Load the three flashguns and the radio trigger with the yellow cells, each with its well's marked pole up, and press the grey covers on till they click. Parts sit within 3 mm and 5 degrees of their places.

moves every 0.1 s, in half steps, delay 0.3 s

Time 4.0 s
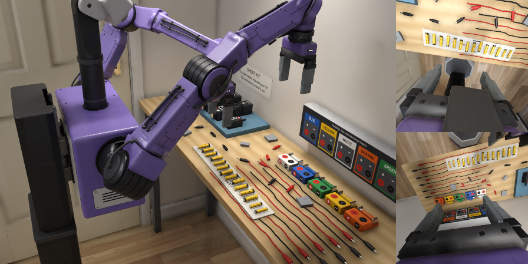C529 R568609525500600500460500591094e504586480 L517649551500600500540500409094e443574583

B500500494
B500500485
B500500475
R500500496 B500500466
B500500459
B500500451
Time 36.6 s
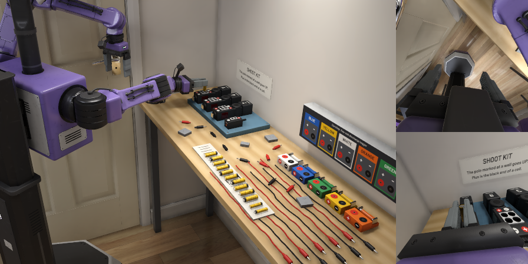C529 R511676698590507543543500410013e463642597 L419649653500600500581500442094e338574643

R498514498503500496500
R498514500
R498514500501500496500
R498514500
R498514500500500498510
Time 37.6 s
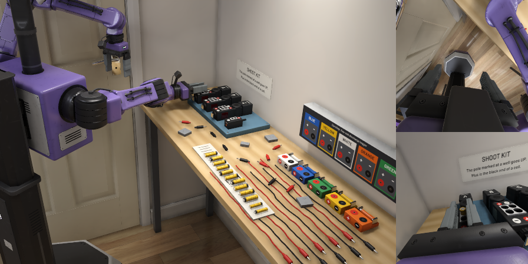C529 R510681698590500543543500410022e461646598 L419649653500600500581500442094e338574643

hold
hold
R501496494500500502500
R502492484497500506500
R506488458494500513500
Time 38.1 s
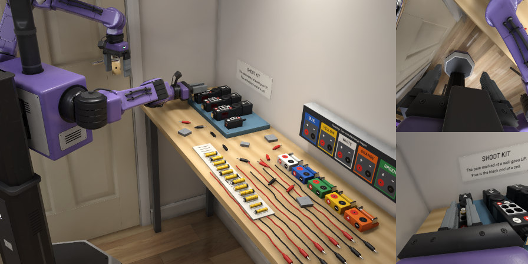C529 R510681698590500543543500410022e461646598 L419649653500600500581500442094e338574643

R508486428488500525500e583444429
R510488388482500538500
R510488356477500549500
R508492331473502559500
R505494321473502563500
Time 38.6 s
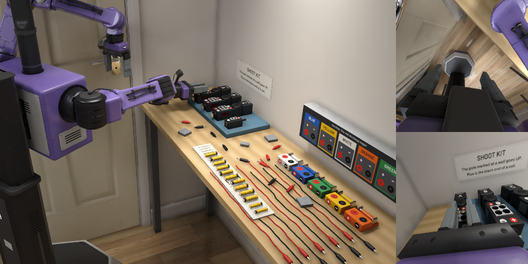C529 R510680691590509543543500410022e467641593 L419649654500600500581500442094e338574643

R502498314471502565500
R502500314471500565500
R502502314471500565500
R502504314470500566500
R502508312470502566500
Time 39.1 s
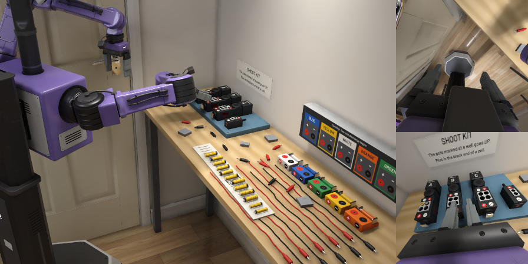C529 R512678659579549537542501409022e486629564 L419649653500600500581500442094e338574643

R502514312470502566500
R502530314470502566500
R506544317468502566500
R511558320469502564500
R518564329471500563500
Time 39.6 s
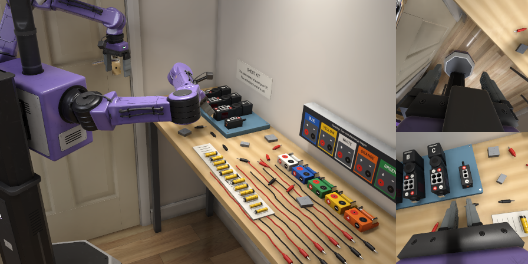C529 R513680623550583524542501409022e490628529 L419649653500600500581500442094e338574643

R523564352474500557500
R525558378479500548500
R520542416483502534500
R515526450489502521500
R508512475
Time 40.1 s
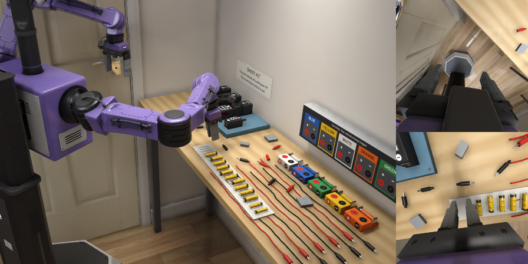C529 R516691590512599506541500409022e484635508 L419649653500600500581500442094e338574643

hold
hold
hold
hold
hold
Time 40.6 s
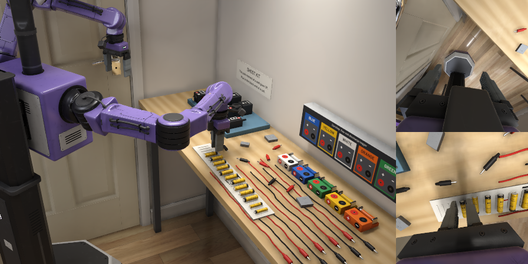C529 R519695581500600500540500408022e483636506 L419649653500600500581500442094e338574643

R500514502
R500528502
R500536500
R500532500
R500520500
R500510500500500500478
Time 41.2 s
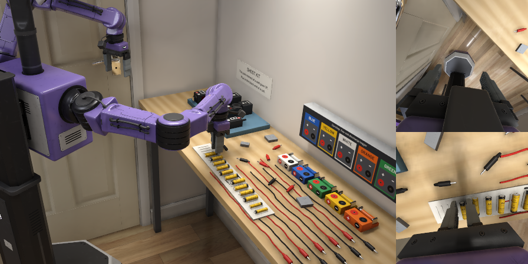C529 R519698582500600500540500408022e483636506 L419649653500600500581500442094e338574643

R500502500
hold
hold
hold
R500496500
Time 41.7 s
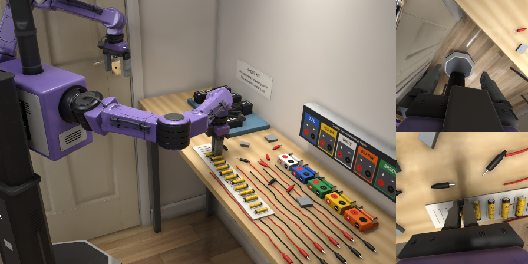C529 R519701581500600500540500408013e483637506 L419649653500600500581500442094e338574643

R500490500
R500478502503498494500
R497466508506498489500
R493450523512498475500
R488440545517500464500
R483430578523500453500
R480428612526498445500
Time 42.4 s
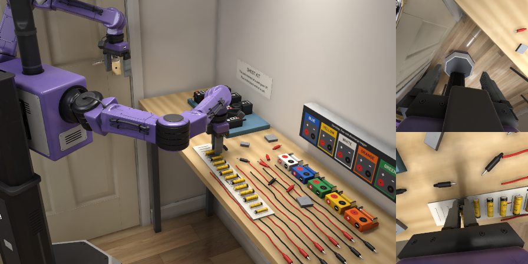C529 R519698582504600501541500409013e483637505 L419649653500600500581500442094e338574643

R480424643529498441500
R479426661529498439500
R480430671529498439500e539458607
R479438675529498439500e537460624
R479450677531498440500e530470642
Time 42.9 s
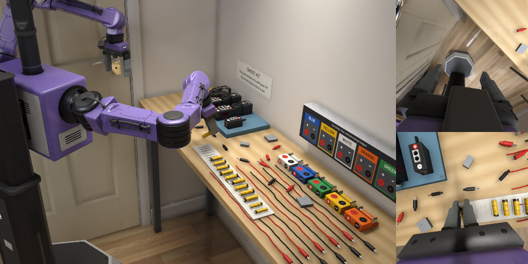C529 R516684600536592516541500409013e483635507 L419649653500600500581500442094e338574643

R479460677531498440500e518472658
R477470677531498440500e507480667
R477478675529498441500
R477484677524496447500
R481490677520498456500
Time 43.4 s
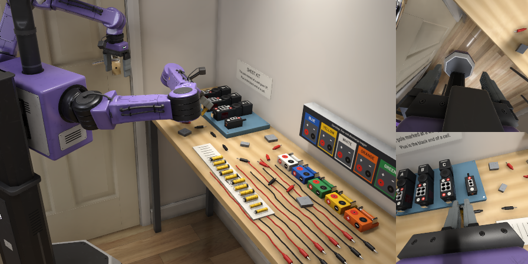C529 R512673634568566531542500409013e490627531 L419649653500600500581501442094e338574643

R485494680512498471500
R491498678508498483500
R494502671
R496506657
R498512627
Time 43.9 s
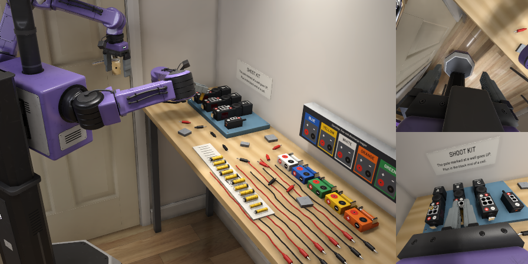C529 R509671668584538539542500409013e486626565 L419649653500600500581500442094e338574643

R501516595
R502514557
R504512531
hold
hold
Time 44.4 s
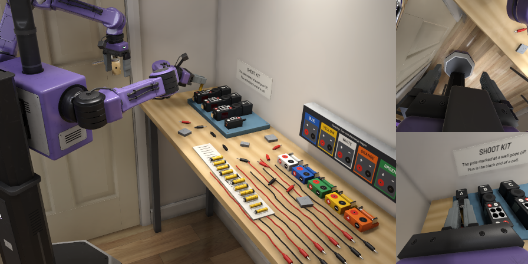C529 R508672695584535540543500410013e471634590 L419649654500600500581500442094e338574643

hold
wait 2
R502502498
R502504498
R504506501
R506508503500500498500
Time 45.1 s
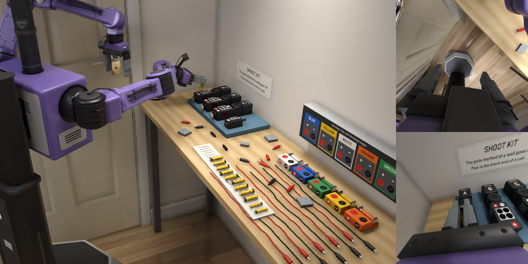C529 R509673698584535541543500410013e467636594 L419649653500600500581500442094e338574643

R504506503503500492500
R498504500508500485500
R492500497511500477500
R491500495512500473500
R491498495512502473500
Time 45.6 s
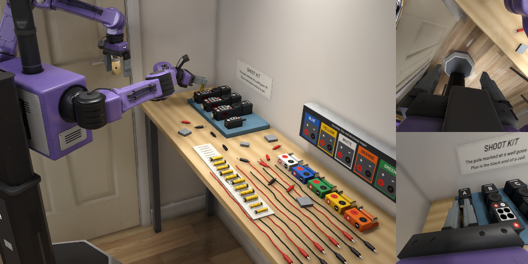C529 R510675698585534541543500410013e467637594 L419649653500600500581500442094e338574643

R489500494512500473500
R491502495511500477500
R490506497511500479500
R492508497508500483500
R492510497508500485500
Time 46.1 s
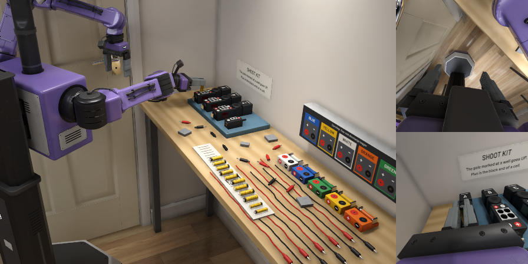C529 R508675697589516542543500410013e466638595 L419649653500600500581500442094e338574643

R494510497506500489500
R496512497503500492500
R498514498503500494500
R498514500
R498514500503500496500
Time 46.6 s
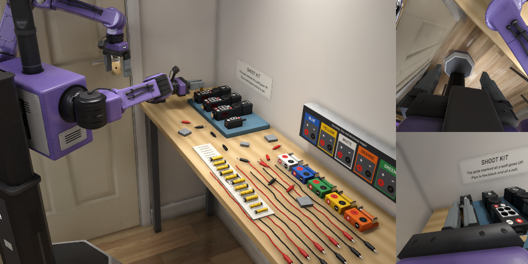C529 R506676696590504543543500410013e464641596 L419649653500600500581500442094e338574643

R498514500
R498514500501500496500
R498514500
R498510500500500498510
R500506498500500500509
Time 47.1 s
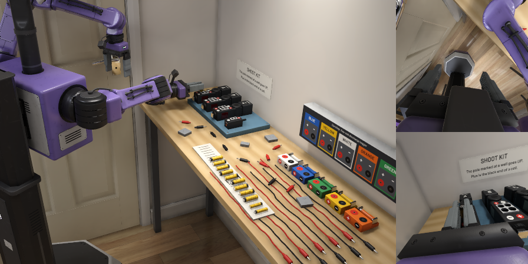C529 R506679696590501543543500410013e463643597 L419649653500600500581500442094e338574643

R500504498
hold
hold
R500500500
hold
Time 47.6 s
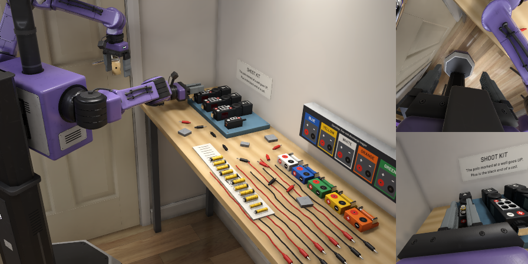C529 R506681696590500543543500410022e462644597 L419649653500600500581500442094e338574643

hold
R501496496500500502500
R502492488497500504500
R507488467494500511500
R511486439491500521500
R516486401485500532500e592440408
R518490371482500544500
R520492347477502551500
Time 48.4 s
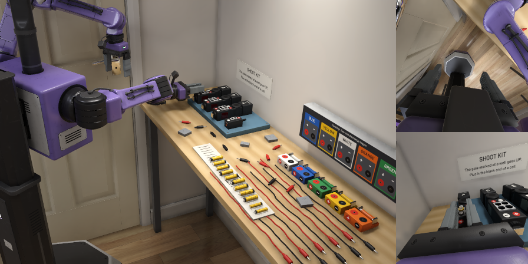C529 R506680694590504543543500410022e464642596 L419649654500600500581500442094e338574643

R518494333476502555500
R517498325474502557500
R515500322473500559500
R515502322473500561500
R515502322473500561500
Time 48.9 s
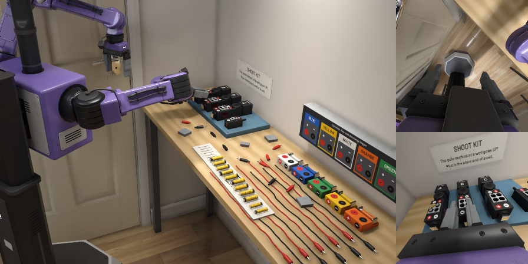C529 R510679668584536540543501410022e483631573 L419649653500600500581500442094e338574643

R515502322471502561500
R515504322471502561500
R515512322471502561500
R515524322473502561500
R517538323473500561500
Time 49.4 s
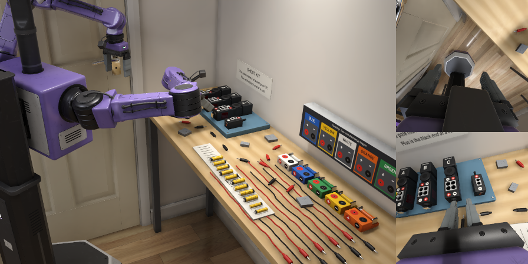C529 R514679633563571530542501409022e491627538 L419649653500600500581500442094e338574643

R519550325473502561500
R524558332473502559500
R528562342474502555500
R531558365477500549500
R530550391480500540500
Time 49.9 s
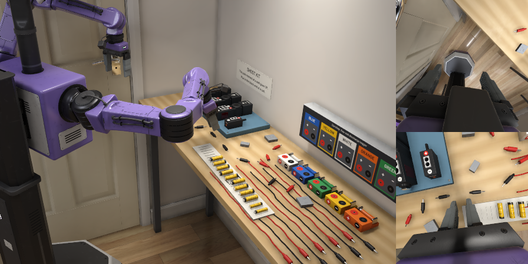C529 R517685599530594514541501409022e485633511 L419649653500600500581500442094e338574643

R523534426486500528500
R514522456
hold
hold
hold
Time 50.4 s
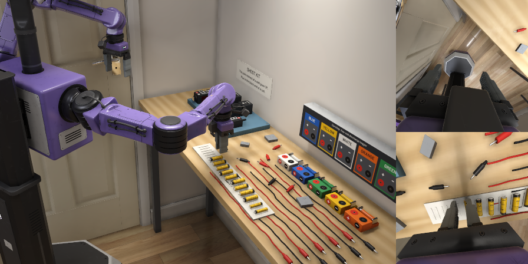C529 R523694576502600501540500409022e481637502 L419649653500600500581500442094e338573643

hold
hold
R500514500
R500528500500498502500
R500534500
R500530500
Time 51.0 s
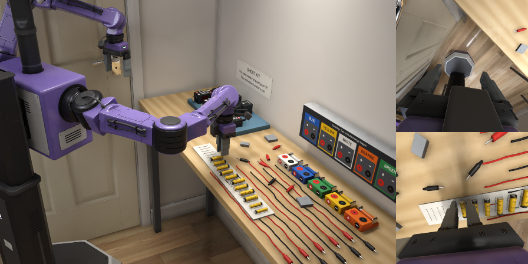C529 R523695574501600500540500408022e481637502 L419649653500600500581500442094e338573643

R500520500
R500510500500500498478
hold
hold
hold
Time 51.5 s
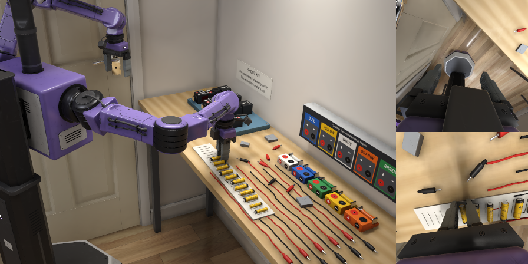C529 R524701574500600500541500409022e481637503 L419649653500600500581500442094e338573643

hold
R500496500
R500490500
R500478502503500496500
R497466506506500489500
R493450523512498475500
R488440545517498464500
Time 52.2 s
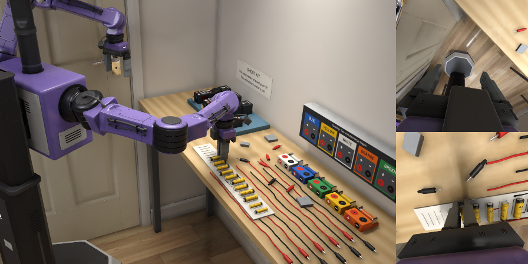C529 R524700575500600500541500409013e481637503 L419649653500600500581500442094e338574643

R480430582523498453500
R476428614526500445500
R475424646529500441500
R475426664529498439500
R477430677529498439500e548458602
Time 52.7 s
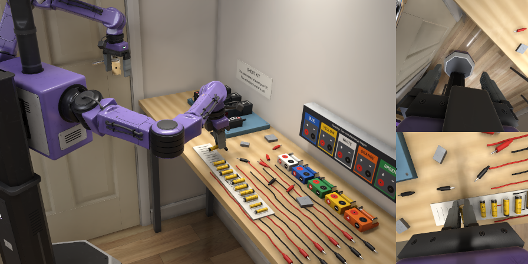C529 R522690582520597509542500409013e479638499 L419649653500600500581500442094e338574643

R476438680529498439500
R476450682531498440500
R474460682531498440500
R472470680531498440500
R472478680529498441500
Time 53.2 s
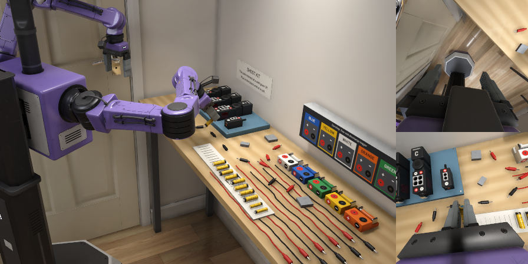C529 R518677614557578525542499409013e486632514 L419649653500600500581500442094e338574643

R472484680525498449500
R476488682520498458500
R480492683514498472500
R486498684506498483500
R489502676
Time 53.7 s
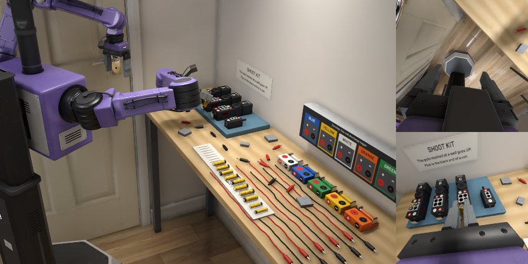C529 R513671649581546537542500409013e490625546 L419649653500600500581500442094e338574643

R491506662
R493512632
R498514599
R502514559
R504510531
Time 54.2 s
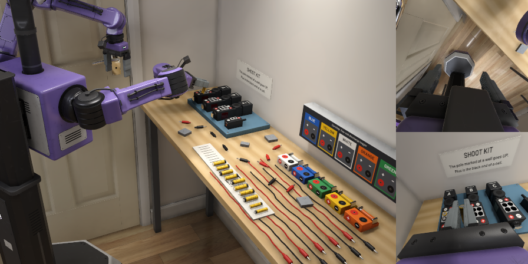C529 R511671683584536540543500410013e479629579 L419649654500600500581500442094e338574643

R505508511500500500500
R503504505
hold
hold
hold
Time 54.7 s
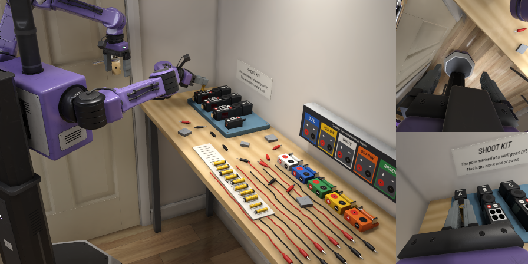C529 R511673694584536540543500410013e471634590 L419649653500600500581500442094e338574643

hold
R502502498
R502504500
R504508501
R504508503502500498500
R504506501505500493500
R498502500508500485500
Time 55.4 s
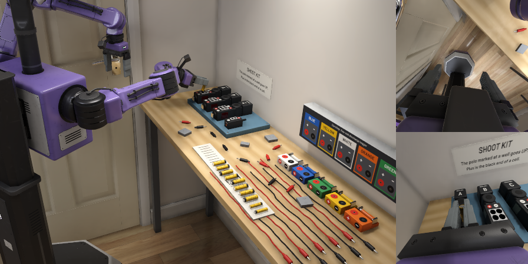C529 R511674694584536540543500410013e470634590 L419649653500600500581500442094e338574643

R494500497511500477500
R491500495512500473500e497512504
R489500494512500473500e497514506
R489502494512500473500
R490504497512500475500
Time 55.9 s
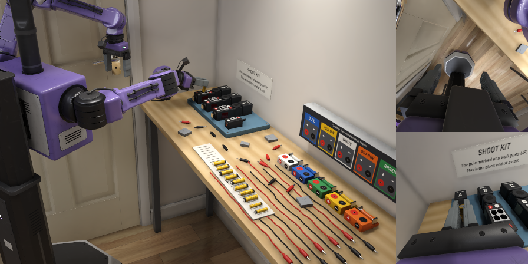C529 R511675694587527541543500410013e470636591 L419649653500600500581500442094e338574643

R490506497511500479500
R490508497508500483500
R492508497508500485500
R494510497506500489500
R496512497503500492500
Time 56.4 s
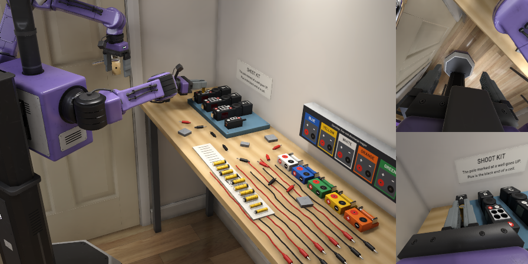C529 R509675693590510543543500410013e469638592 L419649653500600500581500442094e338574643

R498514498503500494500
R498514498
R498514500501500496500
R498514500501500496500
R498514500
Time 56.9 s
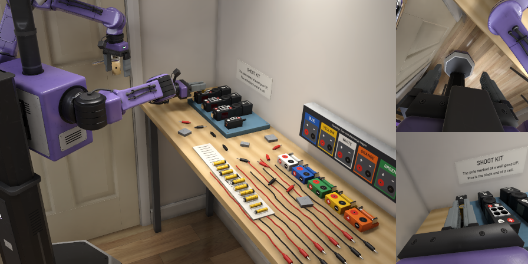C529 R508678692590502543543500410013e467640593 L419649653500600500581500442094e338574643

R498514500
R498510500500500500510
R500506500500500500509
hold
hold
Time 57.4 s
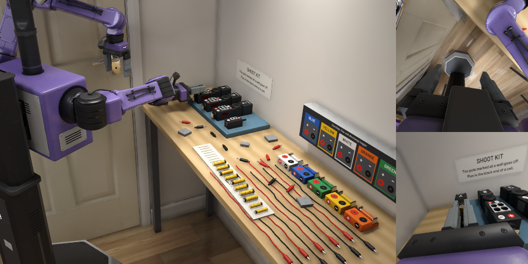C529 R508680692590500543543500410015e466642594 L419649653500600500581500442094e338574643

hold
hold
hold
hold
hold
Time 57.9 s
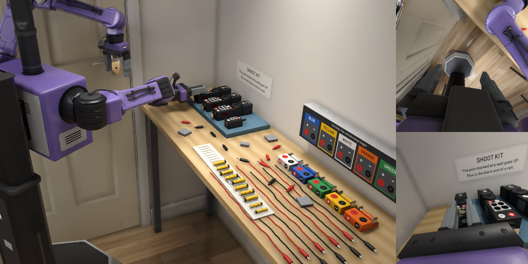C529 R508681692590500543543500410022e466643594 L419649653500600500581500442094e338574643

hold
hold
hold
hold
R501498494500500502500
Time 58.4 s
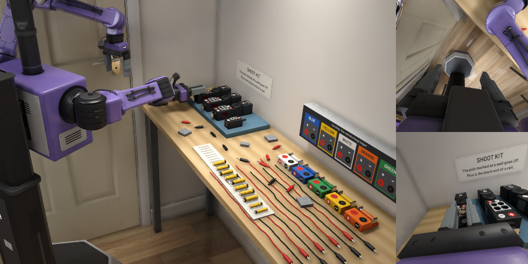C529 R508681692590500543543500410022e466643594 L419649653500600500581500442094e338574643

R502494486499500504500
R505490464496500512500
R509486437491500521500
R516486399485500532500
R521488368480500542500
R521492341477500551500
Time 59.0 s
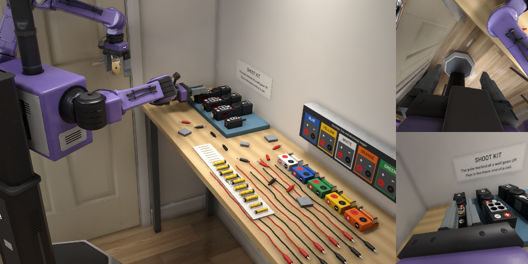C529 R508680690590503543543500410022e468641593 L419649654500600500581500442094e338574643

R519496327474502555500
R517498321473502559500
R516500318471502559500
R516500316471500561500
R516502316471500561500
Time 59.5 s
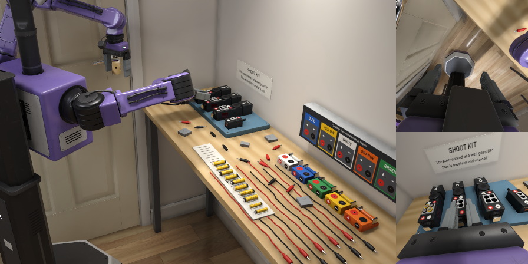C529 R512678663584535540543500410022e485629569 L419649653500600500581500442094e338574643

R516504316473500561500
R516506316473500559500
R516514316473500559500
R516524318471500561500
R518538319471502561500
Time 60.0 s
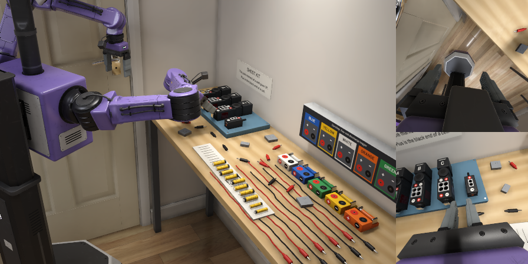C529 R516679627563572530542500409022e490627532 L419649653500600500581500442094e338574643

R519552321471502561500
R525560326471502559500e460538426
R529562336474500557500e469528447
R532558361477500549500e478514467
R530550387482500540500
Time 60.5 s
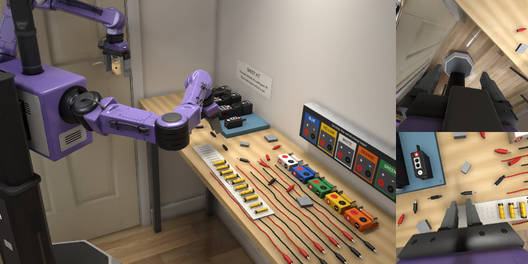C529 R520684592531594514542500409022e482636505 L419649653500600500581500442094e338574643

R523536424486502528500
R515522454
hold
R503504490497500504500
hold
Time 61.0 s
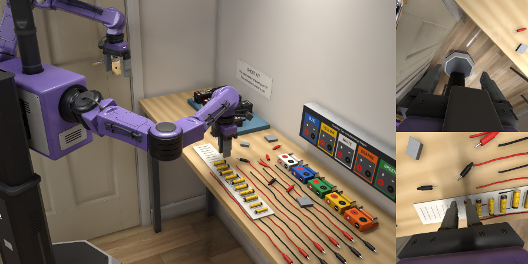C529 R525694569502600501541500409022e478639498 L419649653500600500581500442094e338574643

hold
hold
hold
R500514500
R500528500500502500500
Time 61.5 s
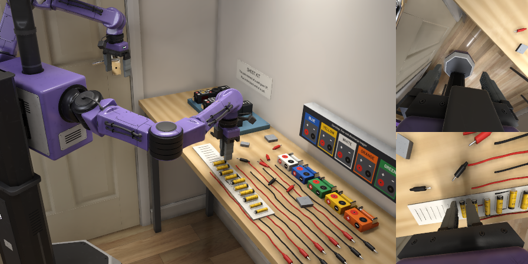C529 R526695567500600500541500409022e478639498 L419649653500600500581500442094e338574643

R500534500
R500530500
R500520500
R500510500500500498478
hold
hold
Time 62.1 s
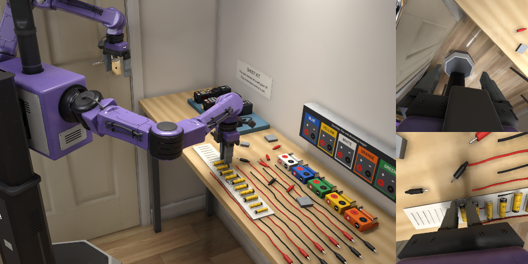C529 R526700567500600500540500409022e478639498 L419649653500600500581500442094e338574643

R500500500500500500500
hold
R500496500
R500488500
R498474502503500492500
R497458510508500485500
R492444531514500470500
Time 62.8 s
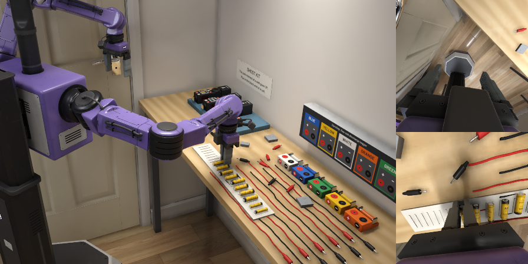C529 R526701567500600500540500409013e478640498 L419649653500600500581500442094e338574643

R490432559520500456500
R486424597526498445500
R483420631529498439500
R486420658531498436500
R490422672532498434500
